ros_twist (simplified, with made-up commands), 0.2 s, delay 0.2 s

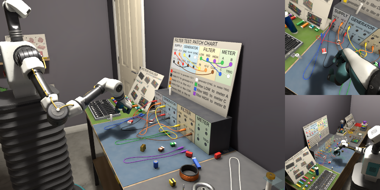R 431 -333 121, -19 35 -92, 97 -8 -23, 11, tips 17 29 107, 18 66 108, 7 44 74, -10 40 66, -22 39 60. Base. Camera -129 -1410 637, 53 79 -32, 82 -56 -3

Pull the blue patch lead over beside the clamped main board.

twist: {linear: {x: 0.005, y: -0.009, z: -0.005}, angular: {x: 0.00, y: 0.00, z: 0.00}}
gripper: {position: 0.011}
thumb: {thumb_x: 0.000, thumb_y: 0.000, thumb_z: 0.000}
index: {index_x: 0.000, index_y: 0.000, index_z: 0.000}
middle: {middle_x: 0.000, middle_y: 0.000, middle_z: 0.000}
ring: {ring_x: 0.000, ring_y: 0.000, ring_z: 0.000}
little: {little_x: 0.000, little_y: 0.000, little_z: 0.000}
cmd_vel: {linear: {x: -0.001, y: 0.004}, angular: {z: 0.00}}
